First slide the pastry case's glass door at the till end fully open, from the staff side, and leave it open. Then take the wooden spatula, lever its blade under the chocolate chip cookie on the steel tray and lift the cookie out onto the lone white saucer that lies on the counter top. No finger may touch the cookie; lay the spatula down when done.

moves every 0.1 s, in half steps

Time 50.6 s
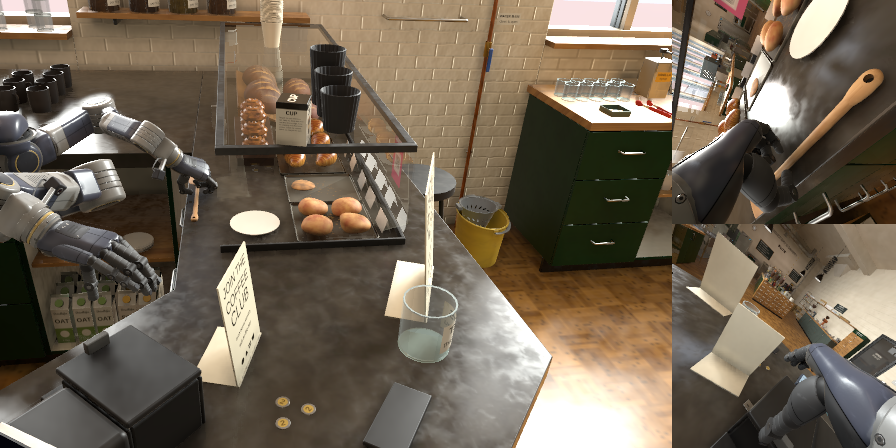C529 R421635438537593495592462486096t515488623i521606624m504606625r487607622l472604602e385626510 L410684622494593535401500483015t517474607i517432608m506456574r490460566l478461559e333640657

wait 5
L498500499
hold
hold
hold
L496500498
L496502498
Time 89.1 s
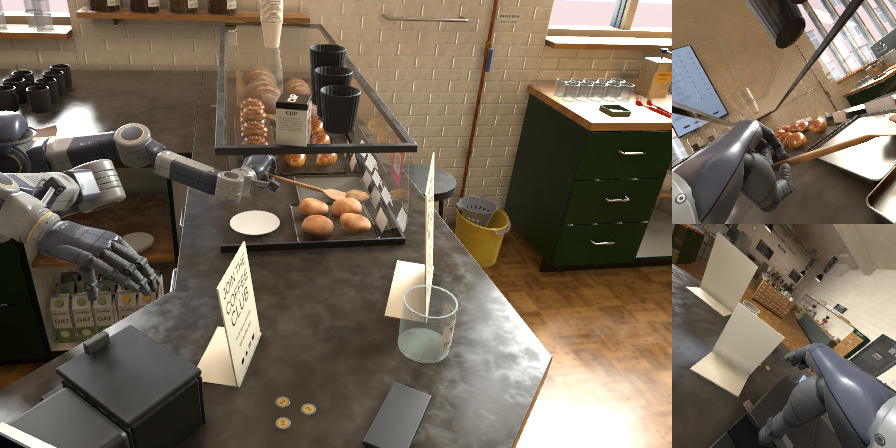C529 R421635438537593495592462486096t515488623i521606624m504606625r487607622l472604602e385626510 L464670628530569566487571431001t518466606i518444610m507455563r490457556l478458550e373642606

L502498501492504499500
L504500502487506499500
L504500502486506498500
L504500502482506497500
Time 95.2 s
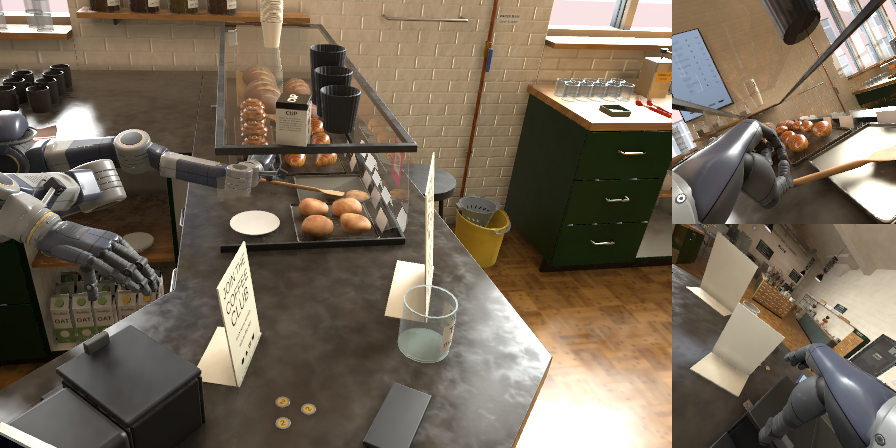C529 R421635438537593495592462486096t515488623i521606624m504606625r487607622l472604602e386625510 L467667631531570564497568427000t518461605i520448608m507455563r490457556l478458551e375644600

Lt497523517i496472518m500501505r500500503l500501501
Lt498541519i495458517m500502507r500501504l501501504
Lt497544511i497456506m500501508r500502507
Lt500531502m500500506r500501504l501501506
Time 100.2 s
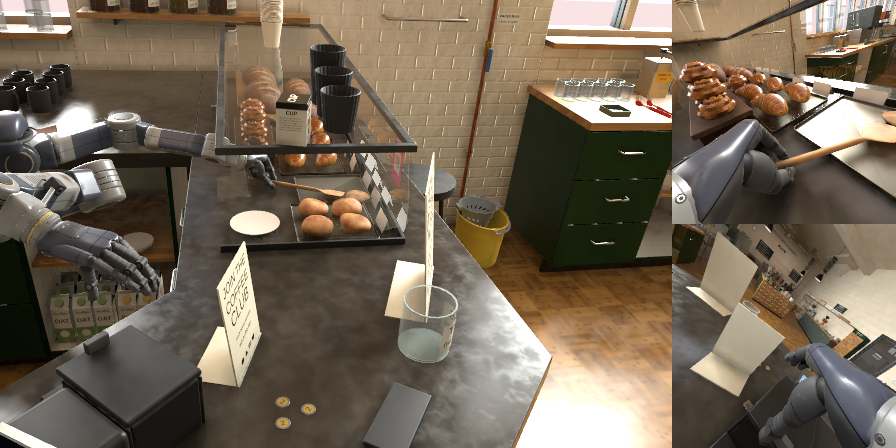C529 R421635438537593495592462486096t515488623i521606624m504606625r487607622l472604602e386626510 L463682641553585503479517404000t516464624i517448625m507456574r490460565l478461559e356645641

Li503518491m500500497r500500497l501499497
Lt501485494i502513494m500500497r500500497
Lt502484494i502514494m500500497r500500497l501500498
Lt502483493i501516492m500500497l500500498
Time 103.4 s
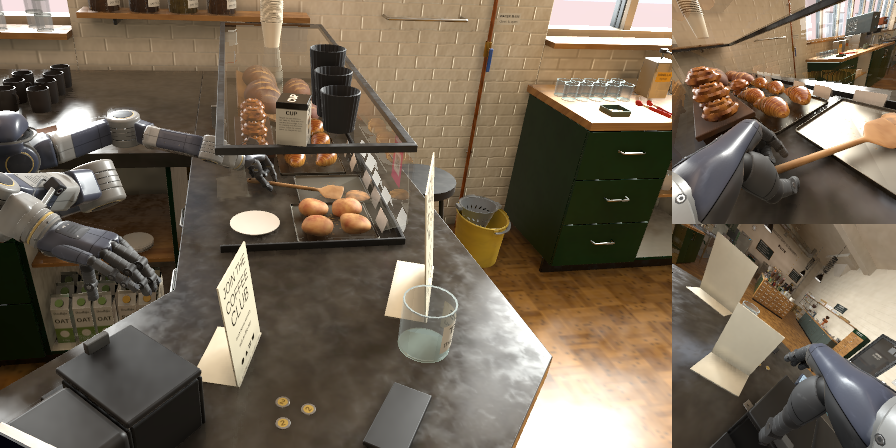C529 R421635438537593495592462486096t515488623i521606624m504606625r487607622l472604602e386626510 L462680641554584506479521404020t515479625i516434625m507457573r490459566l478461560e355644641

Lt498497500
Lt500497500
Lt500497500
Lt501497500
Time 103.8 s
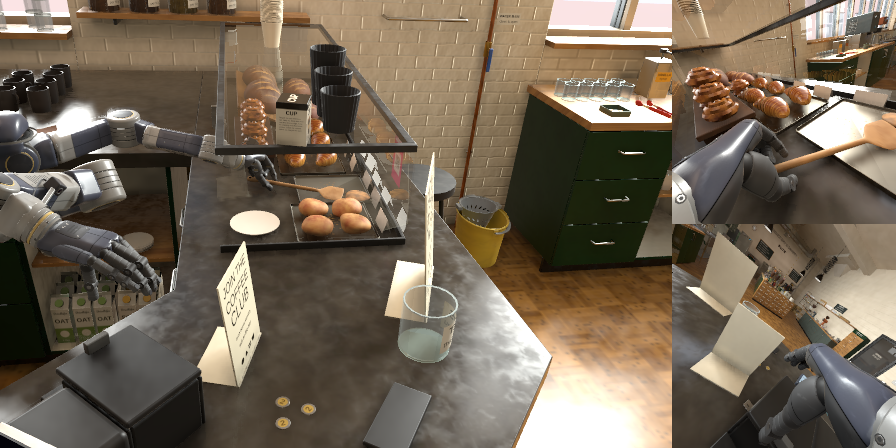C529 R421635438537593495592462486096t515488623i521606624m504606625r487607622l472604602e386626510 L462680641554584506479521404016t514476625i516434625m506457574r490460566l478461560e355644642

Lt501497500
hold
hold
hold
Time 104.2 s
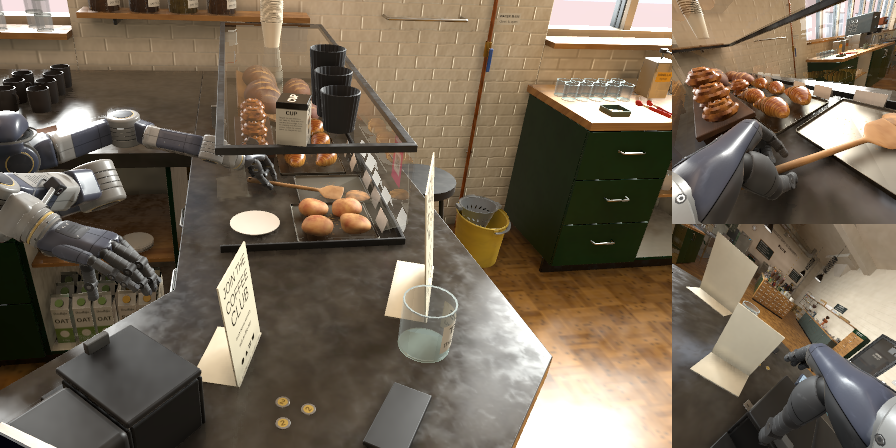C529 R421635438537593495592462486096t515488623i521606624m504606625r487607622l472604602e386626510 L462680641554584506479521404013t515473625i516434625m506457574r490460566l478461560e355644642

Lt500499500
Lt500494500i500504500
hold
Lt500494500i500504500
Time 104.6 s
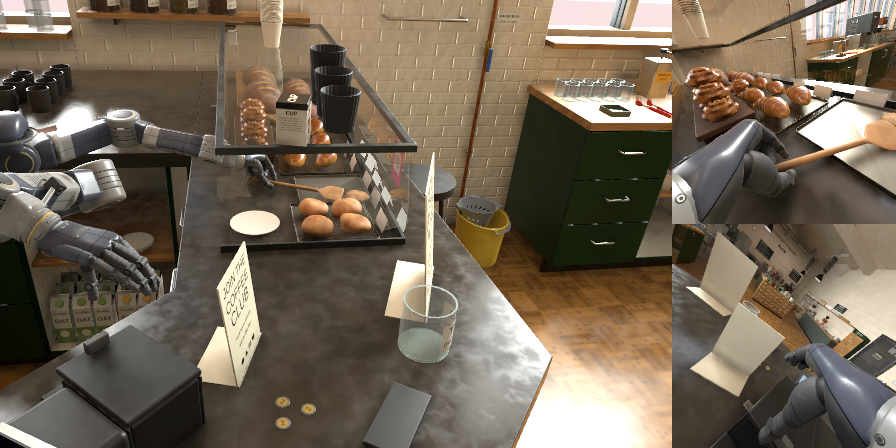C529 R421635438537593495592462486096t515488623i521606624m504606625r487607622l472604602e386626510 L462680641554584506479521404007t515468625i516437625m506457574r490460566l478461560e355644642

Lt500495500i500504500
Lt500495500i500504500
Lt500495500i500505500
Lt500494500i500505500
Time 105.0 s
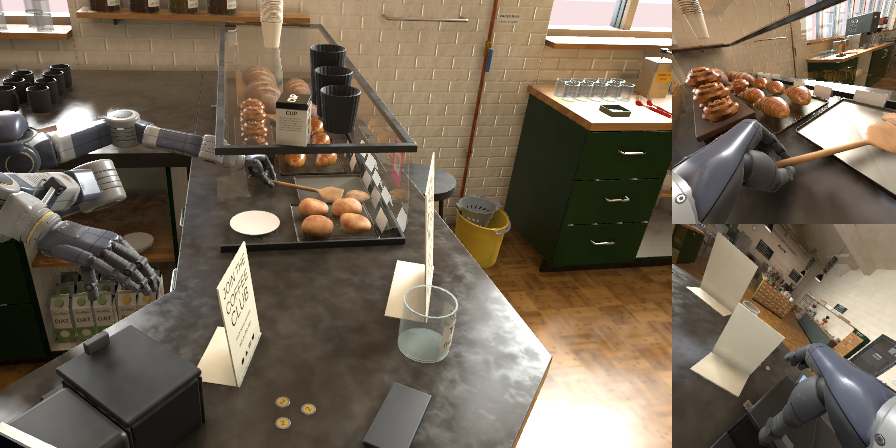C529 R421635438537593495592462486096t515488623i521606624m504606625r487607622l472604602e386626510 L462680641554584506479521404001t515464625i516440626m506457574r490460566l478461560e355644642

Lt501492497i501507497
Lt502481492i503518492m500500497r500500497l501499498
Lt504471486i506528486
Lt504471485r500500497l501499497
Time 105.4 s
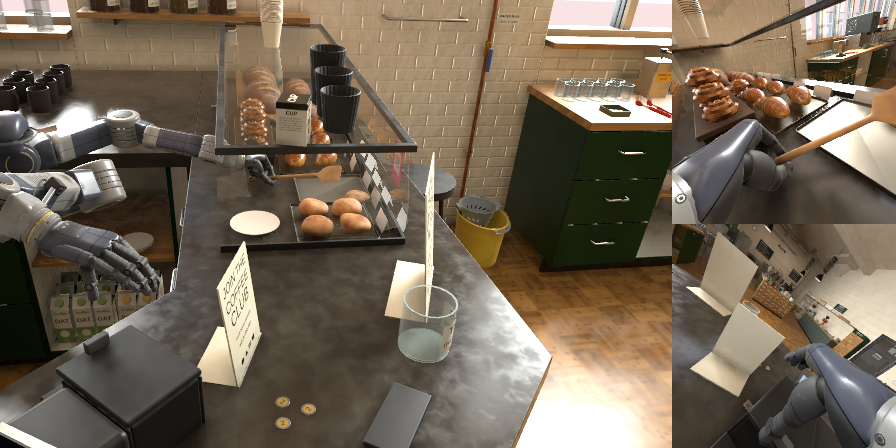C529 R421635438537593495592462486096t515488623i521606624m504606625r487607622l472604602e386626510 L462680641554584506479521404000t515457622i517448623m506457572r490460563l479460558e355644642

Lt503477488i504521489m501500497r500500497l501500498
Lm501500497l500500498
Lm500500497r500500497l500500498
Li504522489m500500497l500500498
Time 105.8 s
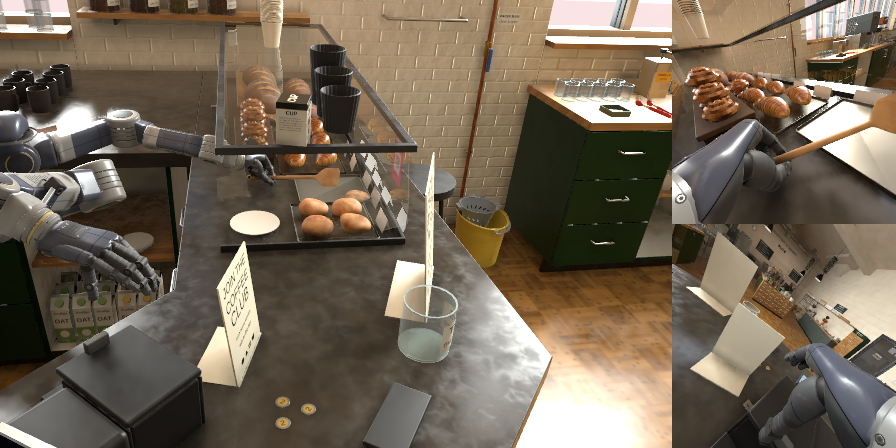C529 R421635438537593495592462486096t515488623i521606624m504606625r487607622l472604602e386626510 L462680641554584506479521404000t514455622i517447623m506457568r490460560l479460555e355644642

Lt504478489m500500497r500499497l500499498
Lm500500497l500499498
L501498509501500503500t504477488m500500497r500499497l500499498
L504498521503502508500l500499498
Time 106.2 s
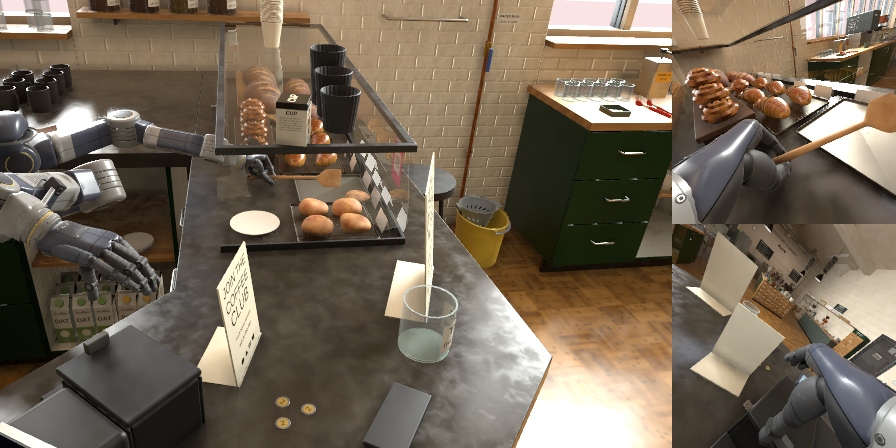C529 R421635438537593495592462486096t515488623i521606624m504606625r487607622l472604602e386626510 L462681643552585507479521405000t514456622i517448623m507456565r490459557l478459553e355644641

L508498532504502510500i505523488m500499498r500499498l500499498
L510498539503502512500
L511496535504502515500r499498499
L510496528506502516500m500499499
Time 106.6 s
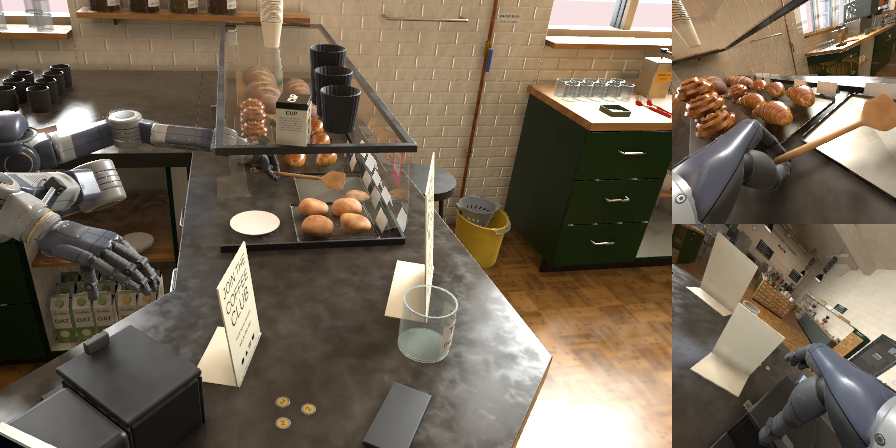C529 R421635438537593495592462486096t515488623i521606624m504606625r487607622l472604602e386626510 L464681651543590509475521406000t513456622i517448623m507455563r490457556l478458551e357643639

L506496518507502514500t505476488
L503496508505500513500
L501496503503500508500
hold
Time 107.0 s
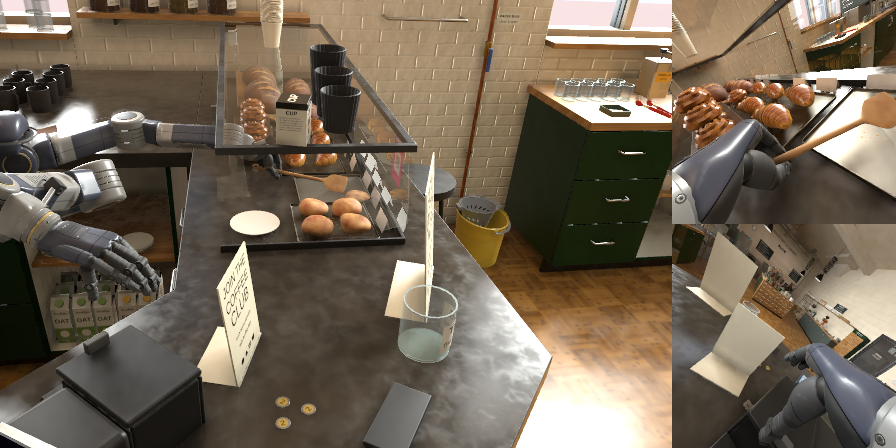C529 R421635438537593495592462486096t515488623i521606624m504606625r487607622l472604602e386626510 L465680653536593512472522407000t513456622i517448623m507455563r490457556l478458551e361642634

hold
Lt505477489i505522488
Lt502489495i502511495
Lt500501500i500499500
Lt500502500i500498500
Lt500506500i499495500m500500502r500501501l500501501
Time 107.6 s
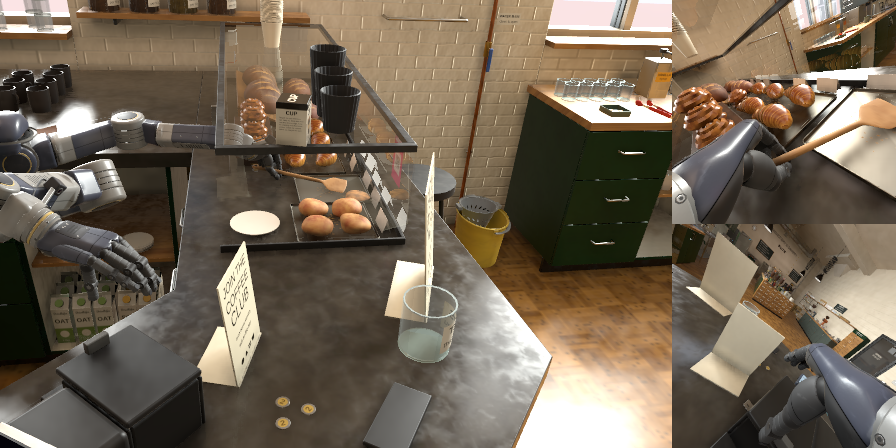C529 R421635438537593495592462486096t515488623i521606624m504606625r487607622l472604602e386626510 L465680653536593512472522407000t513458622i517446624m507455563r490457556l478458551e361642634

Lt501515501i499486501m500499504r500501502l500500503
Lt502515502m500501505r500502506l500501504
Lt501512502m500502507r500501504l501502506
Lt501506501i499496501m500501505r500501506
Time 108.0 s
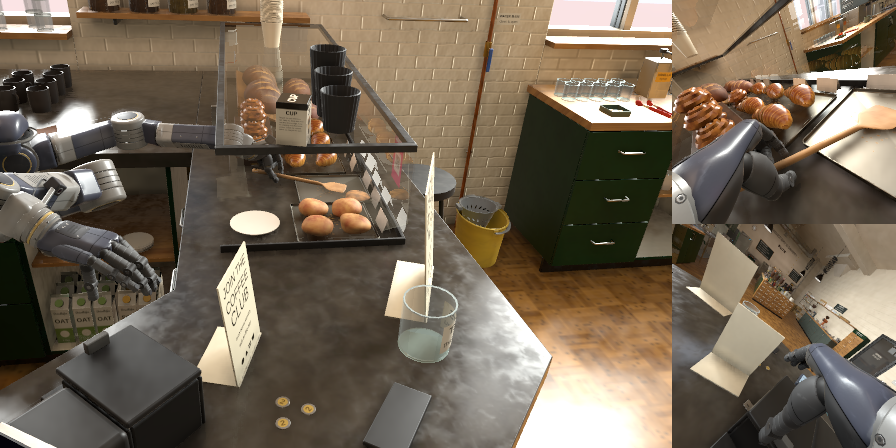C529 R421635438537593495592462486096t515488623i521606624m504606625r487607622l472604602e386626510 L465680653536593512472522407014t514473624i516433625m507455568r490459560l478459555e361642634

Lr500501505l501501502
Lm500500502l500500502
Lm499500502
Lt500501500r500500501
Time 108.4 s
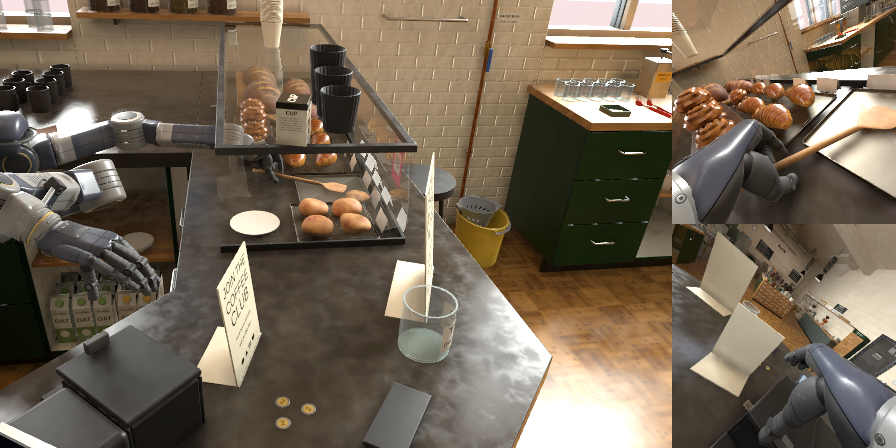C529 R421635438537593495592462486096t515488623i521606624m504606625r487607622l472604602e386626510 L465680653536593512472522407017t515475624i515431626m506456572r490460565l478460559e361642634

Lm500500502l501500501
hold
L496492500503498497500
L492480503507496494500
L491474505508494491500
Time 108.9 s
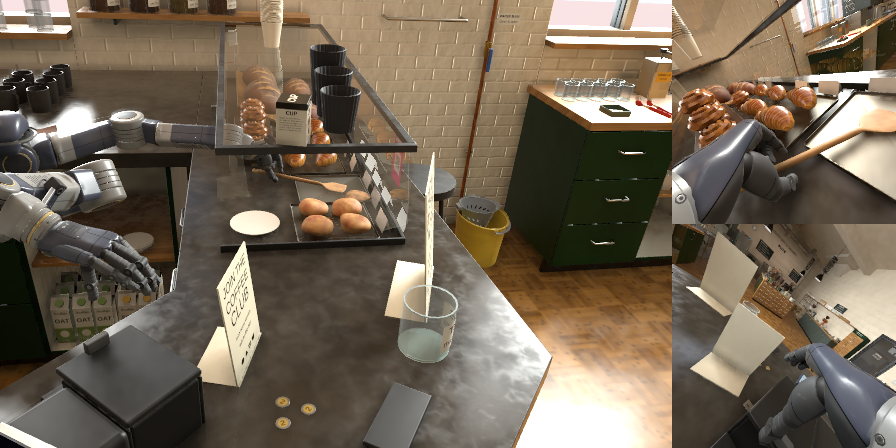C529 R421635438537593495592462486096t515488623i521606624m504606625r487607622l472604602e386626510 L465678653537592515474525407017t515476624i515431626m507456574r490460566l479460559e360642635

L492476503508494491500
L493484501507496494500
L496492500503498497500
hold
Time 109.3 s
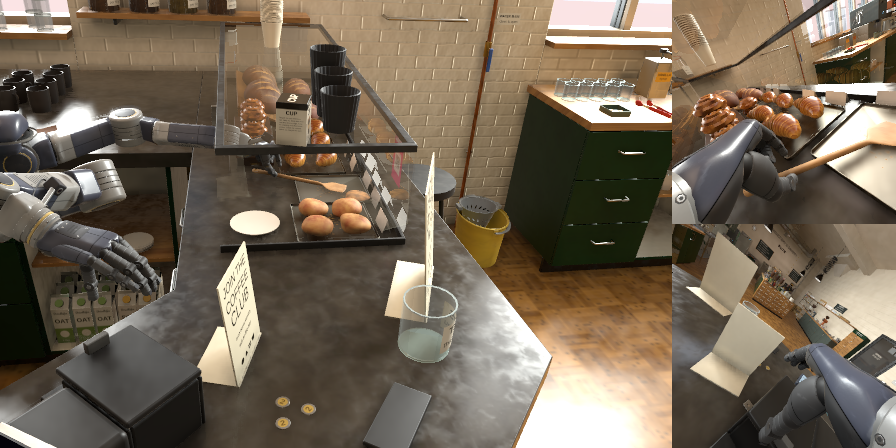C529 R421635438537593495592462486096t515488623i521606624m504606625r487607622l472604602e386626510 L464675654541589520479531407017t515476624i515431626m507456574r490460566l479460559e359641636

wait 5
Li500499500
Lt500505501i500494501
Lt500516502i499481502
Lt501526501i500474500
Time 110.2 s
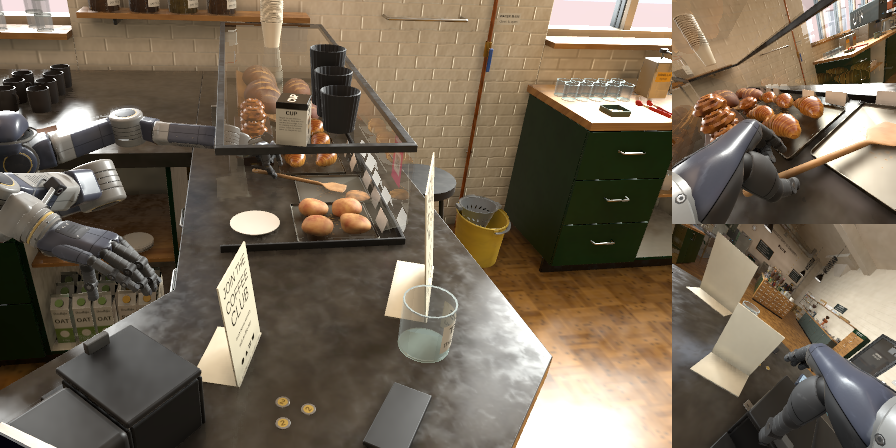C529 R421635438537593495592462486096t515488623i521606624m504606625r487607622l472604602e386626510 L464675654541589520479531407033t515485626i514418628m507456574r490460566l479460559e359641636

Lt501528499i501474498
Lt500523497i501481496
Lt500513497
hold
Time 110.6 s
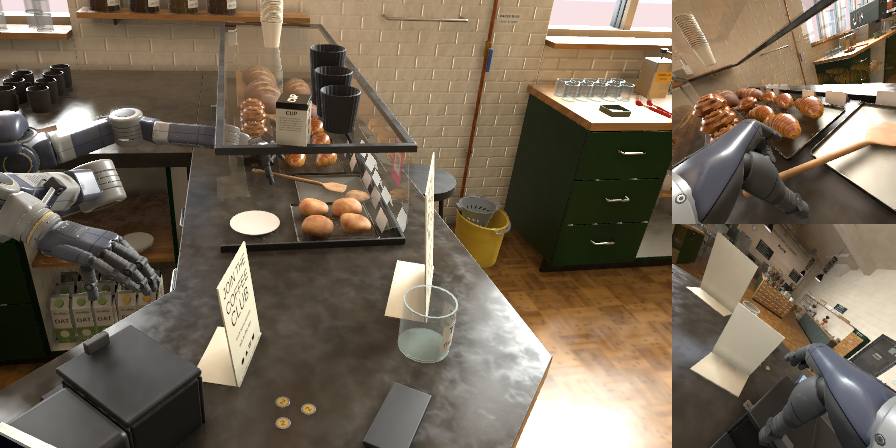C529 R421635438537593495592462486096t515488623i521606624m504606625r487607622l472604602e386626510 L464675654541589520479531407070t515511623i515397625m507456574r490460566l479460559e359641636

hold
hold
Lt500491501i500505501
Lt500484501i500512501
Lt500485499i500511500
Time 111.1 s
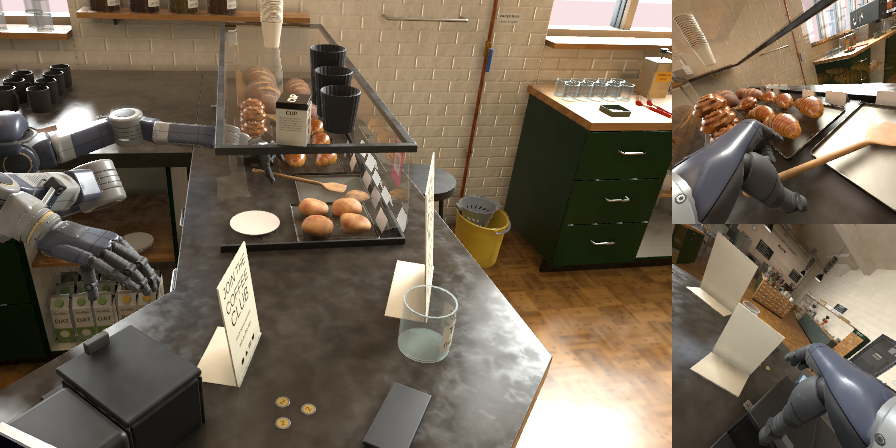C529 R421635438537593495592462486096t515488623i521606624m504606625r487607622l472604602e386626510 L464675654541589520479531407060t515504624i515403626m507456574r490460566l479460559e359641636

Lt500488494
Lt500489487i500507490
Lt500489484i500511482
Lt501489488i501511484
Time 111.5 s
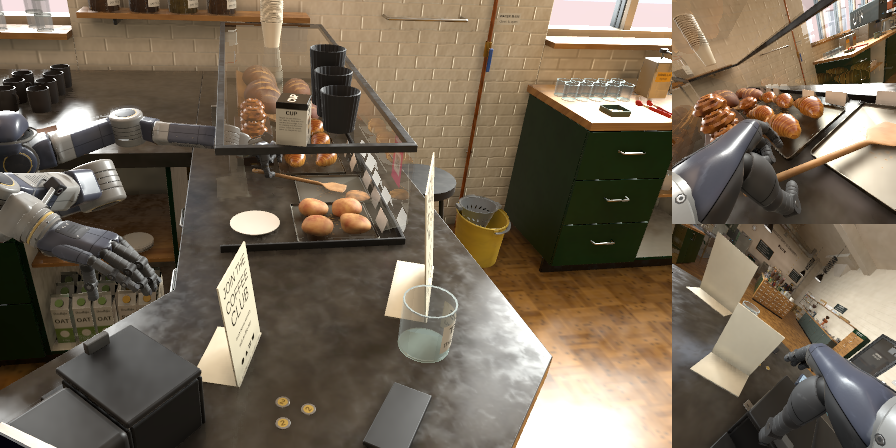C529 R421635438537593495592462486096t515488623i521606624m504606625r487607622l472604602e386626510 L464675654541589520479531407033t516486610i515420613m507456574r490460566l479460559e359641636

Lt501488493i501509490
Li501510498
Lt500495499i501511499
Lt501496500i501505500
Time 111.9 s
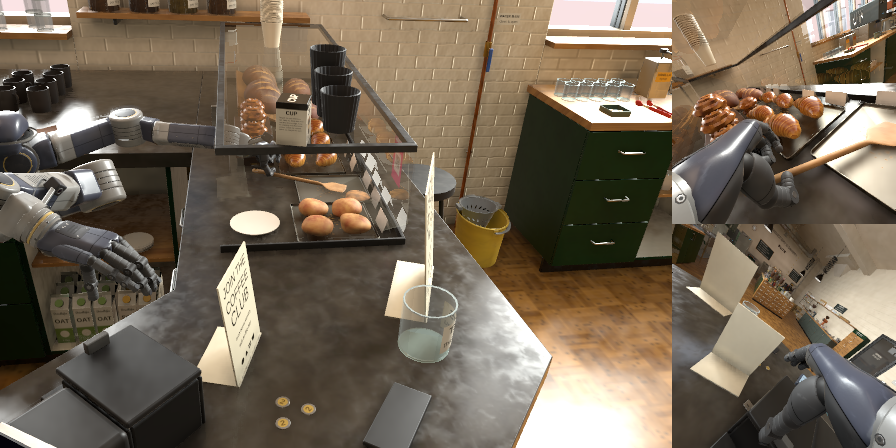C529 R421635438537593495592462486096t515488623i521606624m504606625r487607622l472604602e386626510 L464675654541589520479531407017t517476606i517432608m507456574r490460566l479460559e359641636

Lt500498501
Lt500500499i501504498m500500499r500500499l500500499
Lt500501500i500503500m500500501r500500501l500501500
Lt501498500i500501500
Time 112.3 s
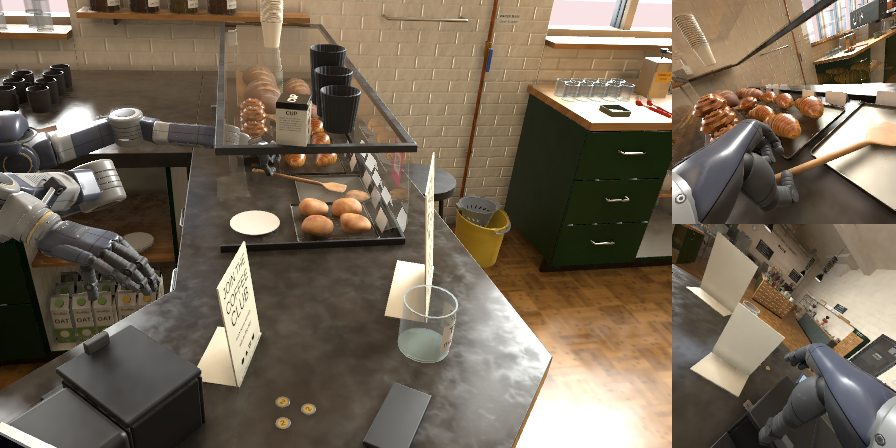C529 R421635438537593495592462486096t515488623i521606624m504606625r487607622l472604602e386626510 L464675654541589520479531407015t517475606i518435607m507456574r490460566l478461559e359641636

Lt501494499i501505499m500500499r500500499l501500499
Lt500497500i500500501m499500500r501500500l501500500
Lt500497499i501504499m500500499r500500499
Lt500501501i499497501m500500501r500500501l500500501
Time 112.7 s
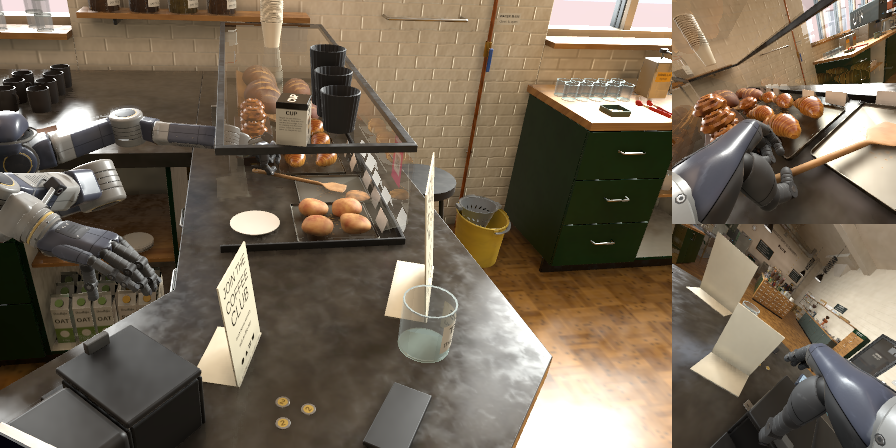C529 R421635438537593495592462486096t515488623i521606624m504606625r487607622l472604602e386626510 L464675654541589520479531407009t517470606i518437607m506456574r490460566l479461559e359641636

hold
hold
Li500499500
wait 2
L496500498
L496504494500498504500e510496487
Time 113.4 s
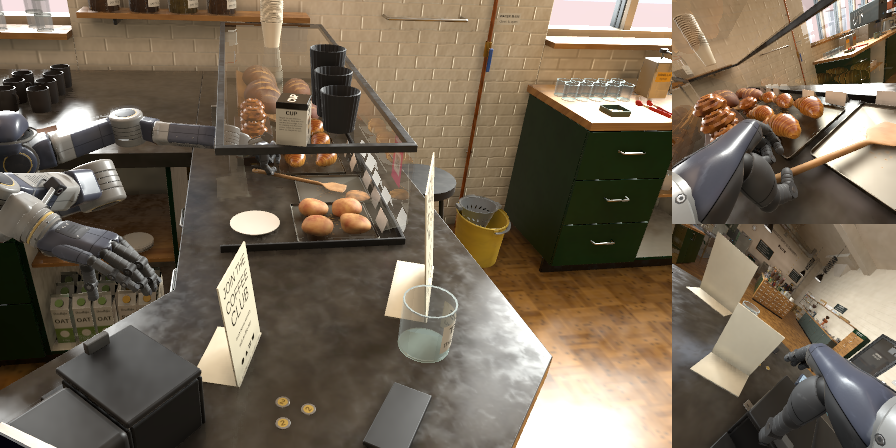C529 R421635438537593495592462486096t515488623i521606624m504606625r487607622l472604602e386626510 L464675654541589520479531407012t518472607i518434607m506456574r490460566l479461560e359641636

L497506492501496507500
L497504492501496507500
L496504494502496505500
hold
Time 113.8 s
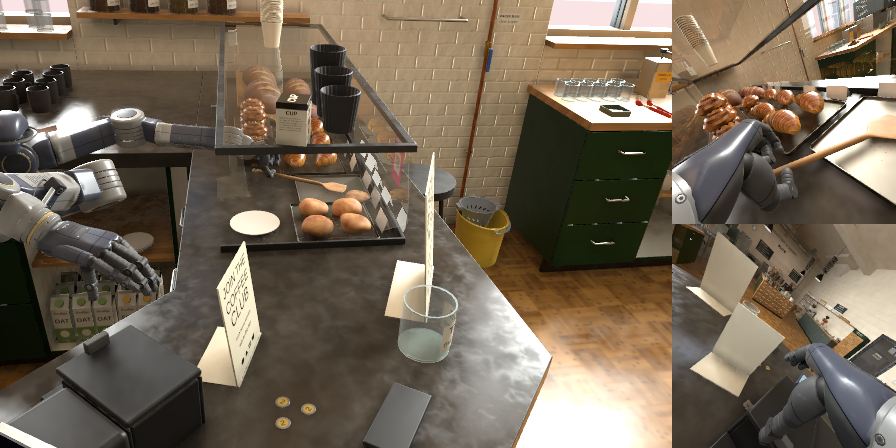C529 R421635438537593495592462486096t515488623i521606624m504606625r487607622l472604602e386626510 L464677652536591522480531407012t518472607i518434607m506456574r490460566l479461560e362640633

L496500498
L496498500500498500500
hold
hold
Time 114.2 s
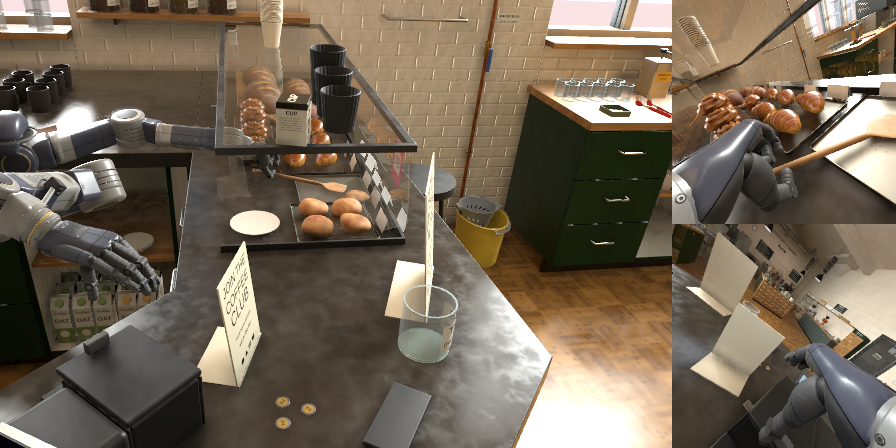C529 R421635438537593495592462486096t515488623i521606624m504606625r487607622l472604602e386625510 L463677652536591523481531407012t518472607i518434607m506456574r490460566l479461560e362640632

L497508501
L498516506
L497520507
L497518507
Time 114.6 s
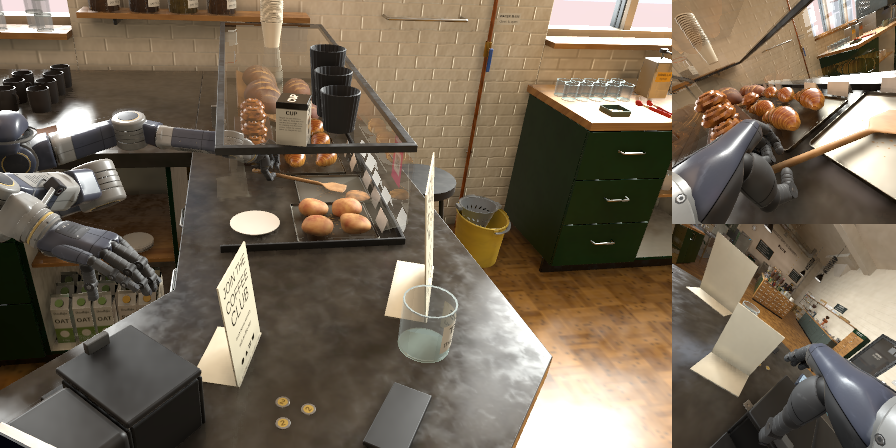C529 R421635438537593495592462486096t515488623i521606624m504606625r487607622l472604602e386625510 L463680653536591523481531407012t518472607i518434607m506456574r490460566l479461560e362642633

L498516506
L498514506
hold
hold
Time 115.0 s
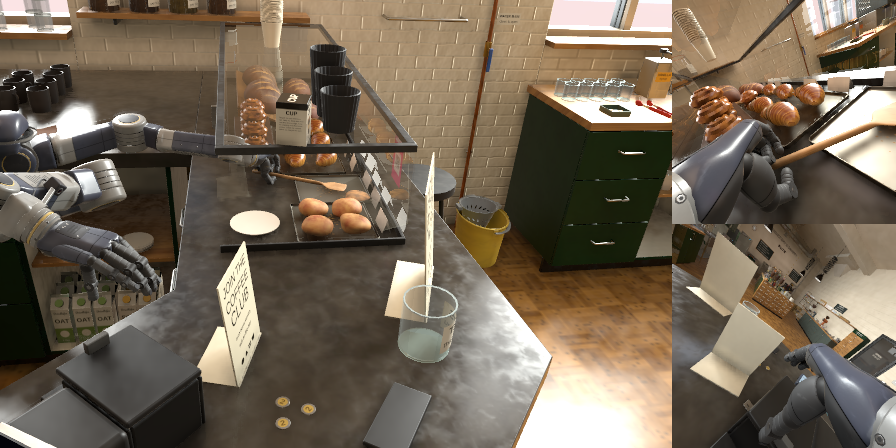C529 R421635438537593495592462486096t515488623i521606624m504606625r487607622l472604602e386625510 L464683655536591523481531407012t518472607i518434607m506456574r490460566l479461560e362644633

hold
hold
hold
hold
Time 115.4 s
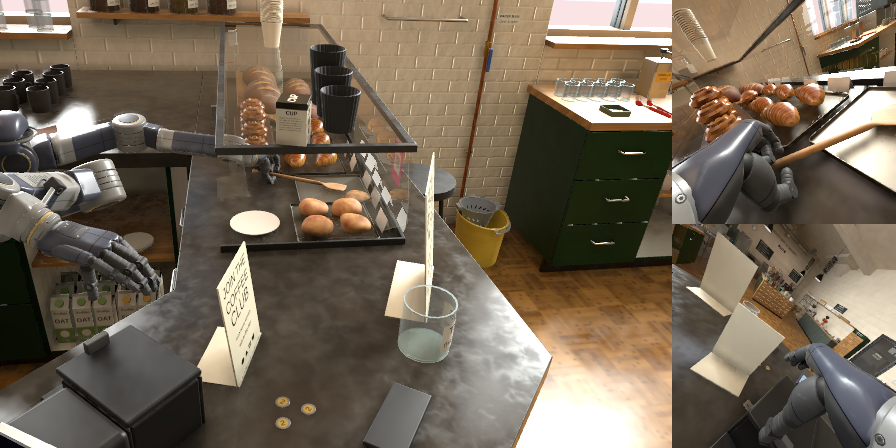C529 R421635438537593495592462486096t515488623i521606624m504606625r487607622l472604602e386625510 L464683655536591523481531407012t518472607i518434607m506456574r490460566l479461560e362644633

Lt500495499i500505500
hold
Lt500495500
Li501505500
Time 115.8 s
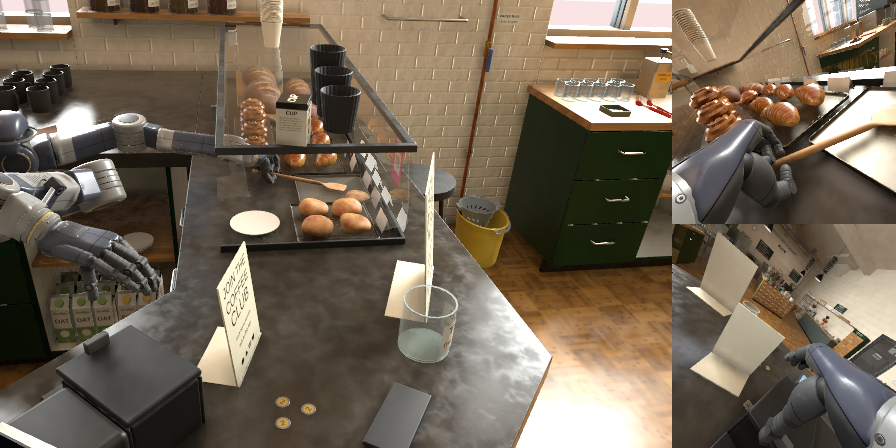C529 R421635438537593495592462486096t515488623i521606624m504606625r487607622l472604602e386625510 L464683655536591523481531407005t518467606i518439608m506456574r490460566l479461560e362644633

Li501505500
Lt500499500
Lt500502499i500500499
Lt500499498i500502498m500500499r500500498l500500499
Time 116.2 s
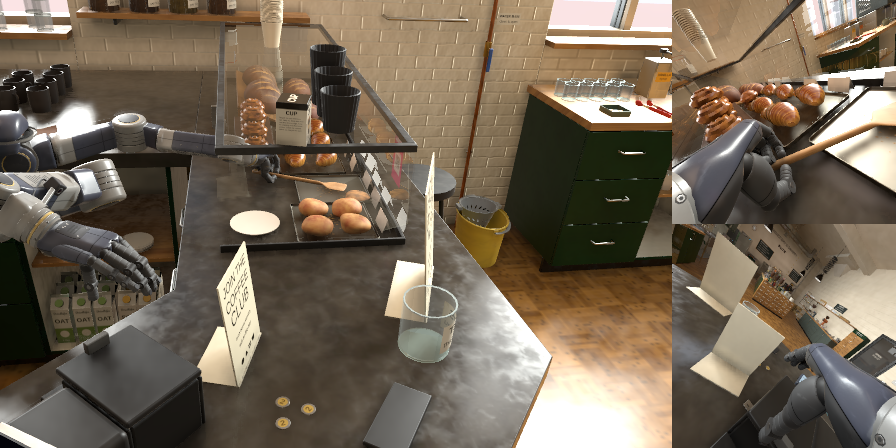C529 R421635438537593495592462486096t515488623i521606624m504606625r487607622l472604602e386625510 L464683655536591523481531407004t518467606i519442608m506456574r490460566l479461560e362644633

Lt500496497i500504497m500500497r500500497l501500497
hold
Lt501496499i501505499m500500497r500500497
Lm500500497r500500497l501500497
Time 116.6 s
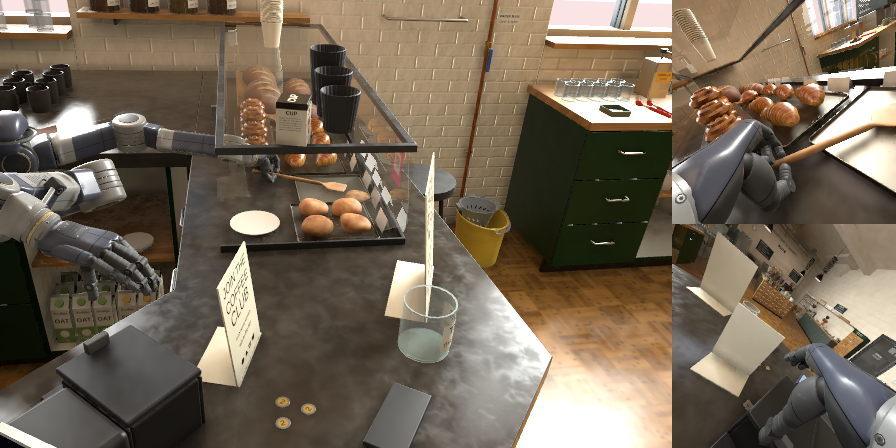C529 R421635438537593495592462486096t515488623i521606624m504606625r487607622l472604602e386625510 L464683655536591523481531407001t518466606i519443607m507456571r490460563l479461557e362644633

Lt501496499m500500497
Lt500495498i501505498m500500497r500500497
Lt500494498m500500497r500500497l500500498
hold
Lm500500497r500499497l500499498
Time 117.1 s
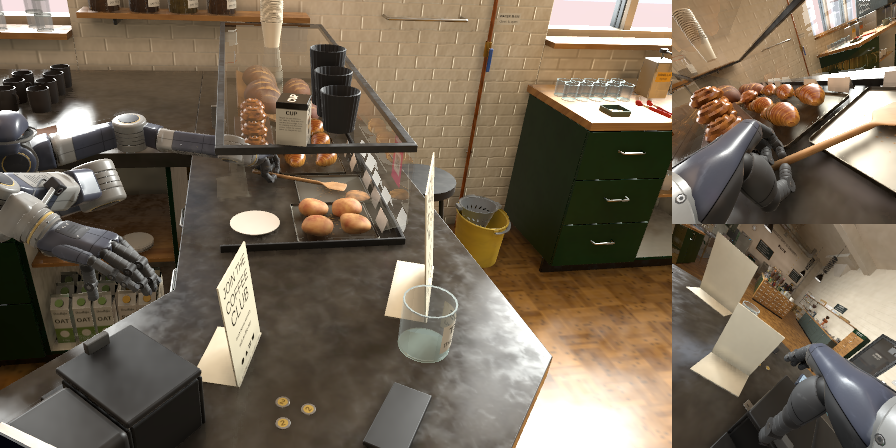C529 R421635438537593495592462486096t515488623i521606624m504606625r487607622l472604602e386625510 L464683655536591523481531407001t518465606i519444608m507456567r490460559l479461553e362644633

hold
Lm500500497l500499499
L497496501500502500500t500493496i501508496m500499498r499499499l500499499
L498484506503508503500t501487493i502512492m500499500r499498500l500499500
L500474511507514505500t502483491i503516490l500499500
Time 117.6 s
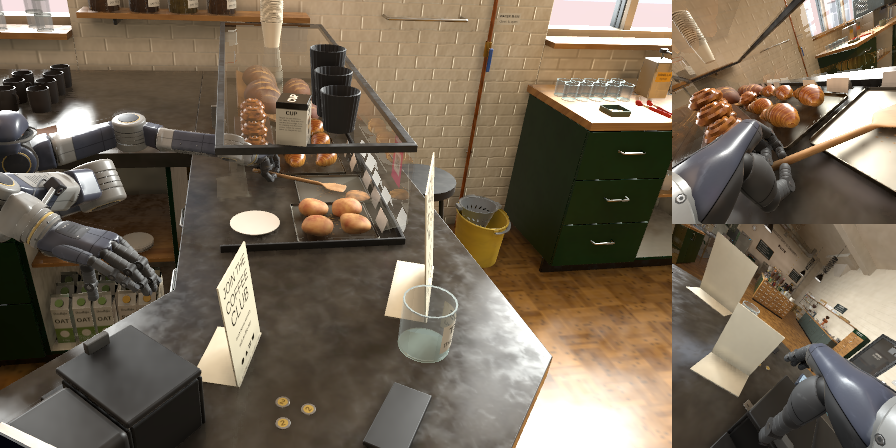C529 R421635438537593495592462486096t515488623i521606624m504606625r487607622l472604602e386625510 L464682655535591523478532408000t518465606i519444608m507455563r490459557l479459552e361643634

L503476514507520503500m500500499r500498499l500499500
L506482516505524504500i503516489m500500499
L510488513503524503500e490496513
L511494511501522503500l500500499e492496509
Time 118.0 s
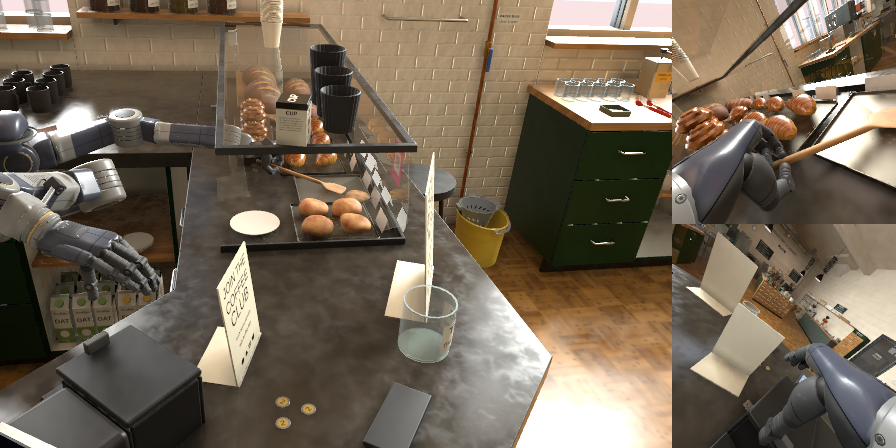C529 R421635438537593495592462486096t515488623i521606624m504606625r487607622l472604602e386625510 L466678658536591520462534414000t518464606i519444608m507455563r490457556l478458551e358641638

L511500505502516505500
L508502501504508506500
hold
hold
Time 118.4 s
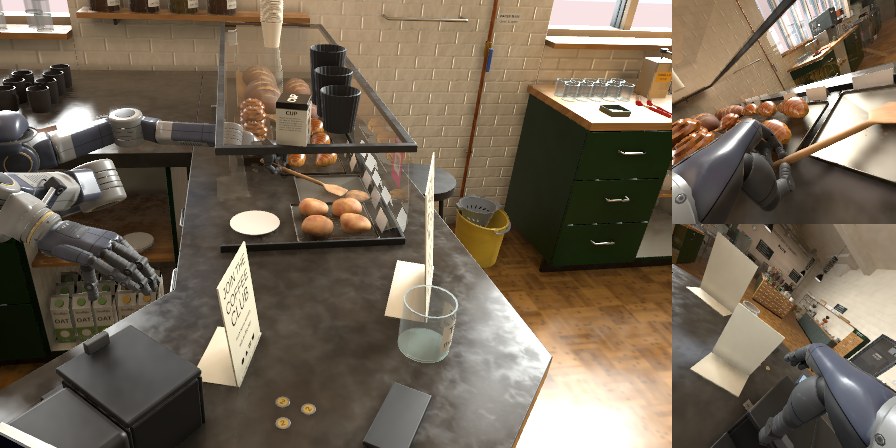C529 R421635438537593495592462486096t515488623i521606624m504606625r487607622l472604602e386626510 L468678659534592519454534418000t518464606i519444608m507455563r490457556l478458551e359641637

hold
L496498498
L499498497503500499500
L500496496505502498500
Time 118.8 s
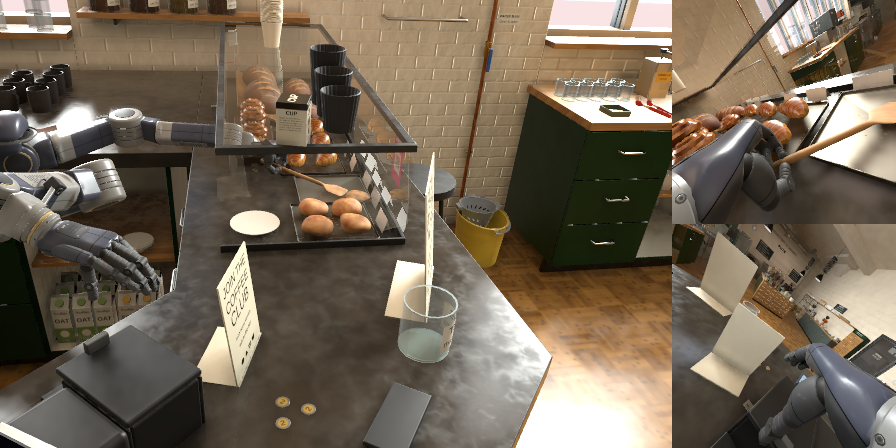C529 R421635438537593495592462486096t515488623i521606624m504606625r487607622l472604602e386626510 L468678659535592520454535419000t518464606i519444608m507455563r490457556l478458551e359641637

L501496494506504501500
L502494496506502501500
L504494495504502500500
L506496496
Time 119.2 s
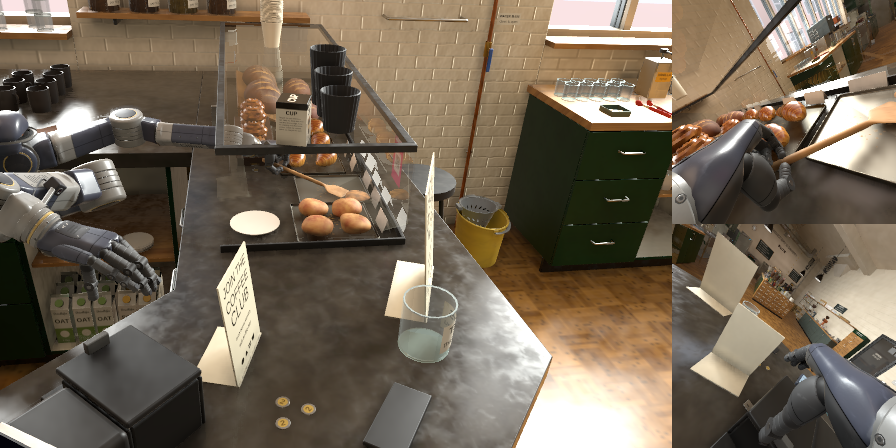C529 R421635438537593495592462486096t515488623i521606624m504606625r487607622l472604602e386626510 L469678658535591523452538421000t518464606i519444608m507455563r490457556l478458551e359641636

L503498497502500501500
hold
hold
L498496499502500501500
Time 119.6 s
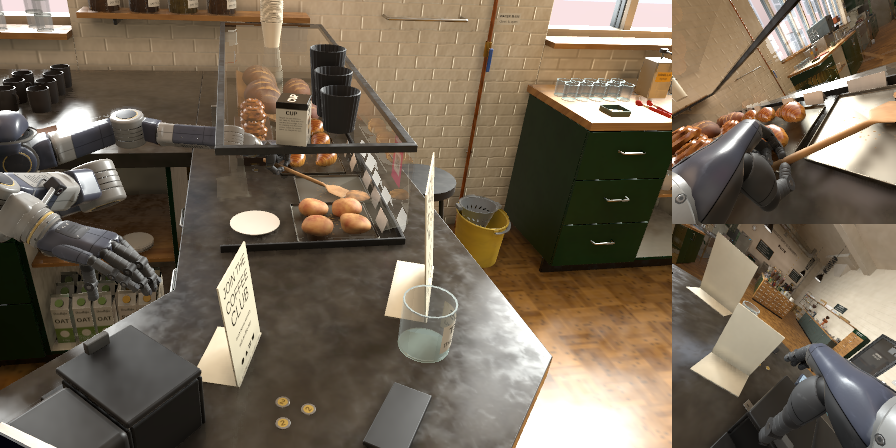C529 R421635438537593495592462486096t515488623i521606624m504606625r487607622l472604602e386626510 L470678658534591524452539421000t518464606i519444608m507455563r490457556l478458551e360641635

L501496498
L502494496504502500500
L502496494504502500500
hold
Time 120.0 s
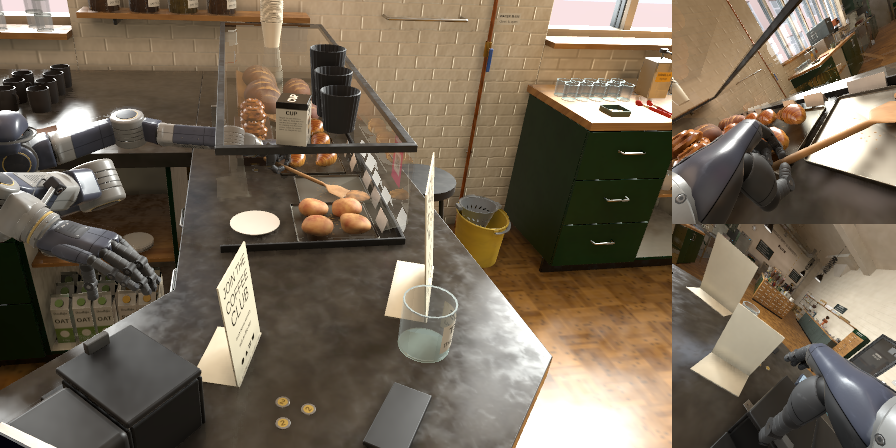C529 R421635438537593495592462486096t515488623i521606624m504606625r487607622l472604602e386626510 L470677658534590526452540422000t518464606i518444608m507455563r490457556l478458551e361641635

L500498496
hold
R498500499
Li504517488
L501494494498500495500
L502490494495500487500
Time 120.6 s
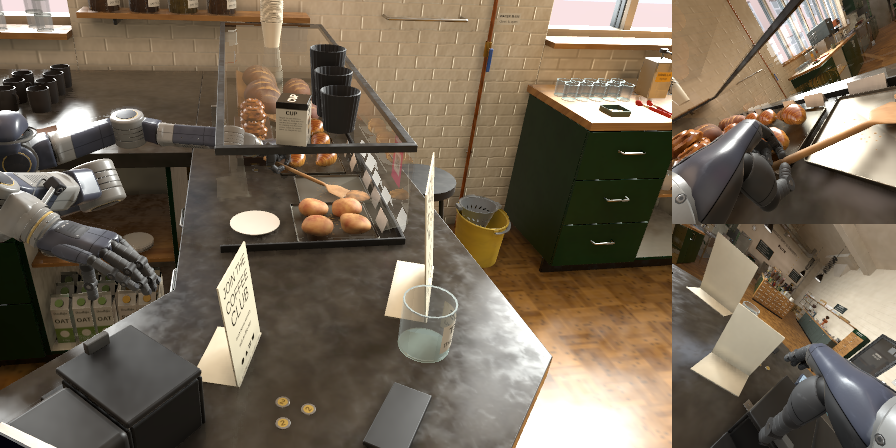C529 R421635438537593495592462486096t515488623i521606624m504606625r487607622l472604602e386626510 L470676658535590525452541422000t518464606i519444608m507455563r490457556l478458551e360641635

L502488494492500483500
L503488493491502485500
L502488494493502486500
L502490494495500487500
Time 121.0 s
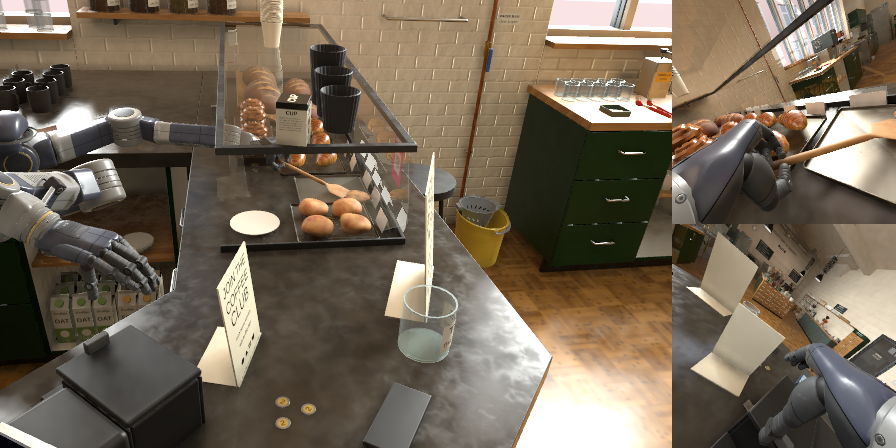C529 R421635438537593495592462486096t515488623i521606624m504606625r487607622l472604602e386626510 L471674658545587521456542420000t517465607i518444609m507455563r490457556l478458550e358641638

L501492494495500491500
hold
hold
R499500497
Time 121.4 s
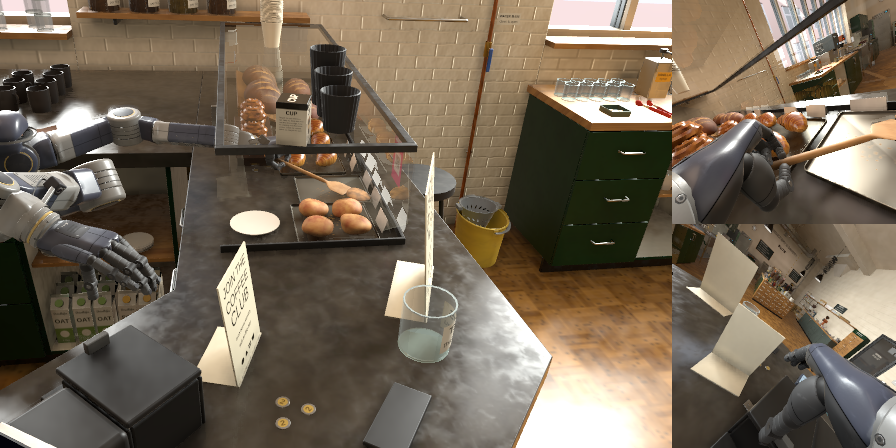C529 R421635438537593495592462486096t515488623i521606624m504606625r487607622l472604602e386626510 L471673657547586519458542419000t517465607i518444609m507455563r490457556l478458551e357641639

L502496494502500496500
L503494493512502492500
L501492492525506487500e498498504
L500488489531506483500e496498505
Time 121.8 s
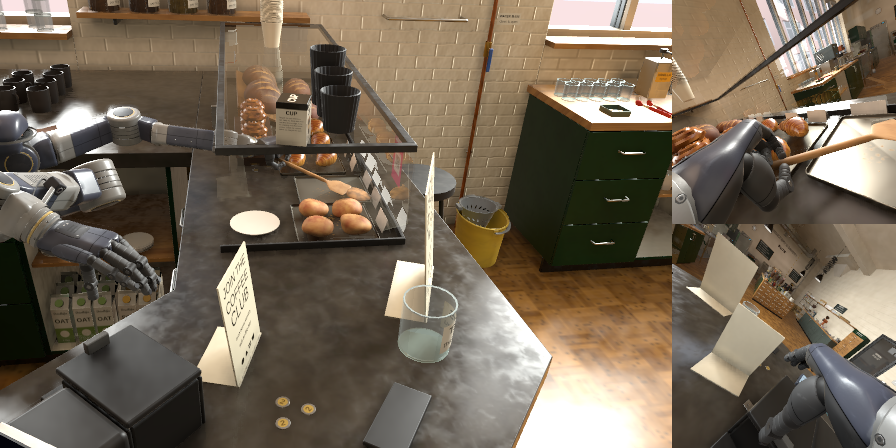C529 R421635438537593495592462486096t515488623i521606624m504606625r487607622l472604602e386626510 L471672658552581527458551425000t516465607i518444609m507455563r490457556l478458551e356641640

L501486487533506484500
L499490482532502486500
L496492474531498487500
L489492459526488489500e525508472
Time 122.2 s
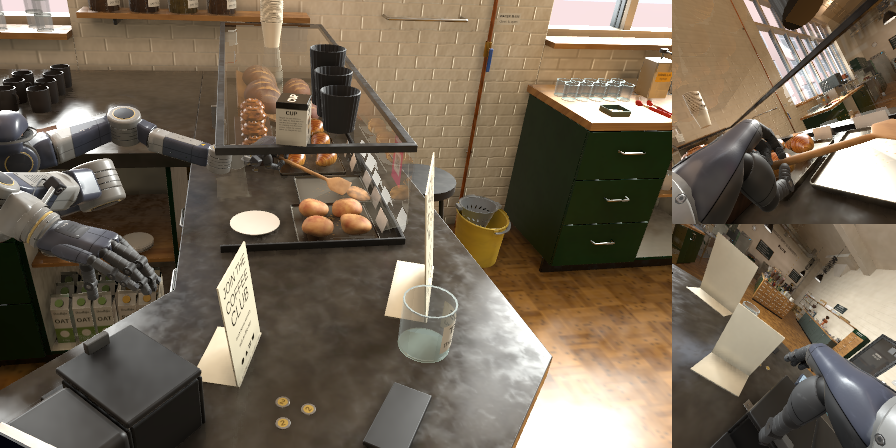C529 R421635438537593495592462486096t515488623i521606624m504606625r487607622l472604602e386626510 L471669656559567545464572441000t517465607i518444609m507455563r490457556l478458551e356642640

L485494444521478492500e537506453
L485496433513472495500e546512437
L488498427506468496500e553518421
L491502424503464499500e555520402
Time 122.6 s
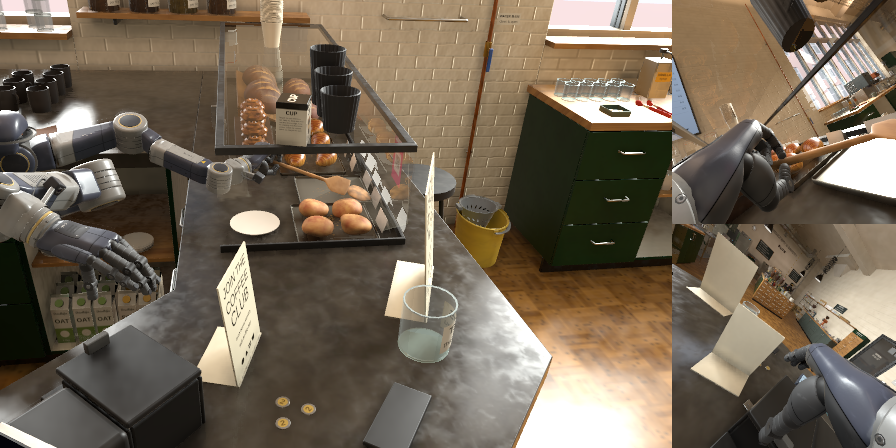C529 R421635438537593495592462486096t515488623i521606624m504606625r487607622l472604602e386626510 L467668644551558563478580444000t517465606i518444609m507455563r490457556l478458551e365643628

L495504426501464498500
L494504437494466498500
L493504449486470496500
R493496501 L491508475478480495500
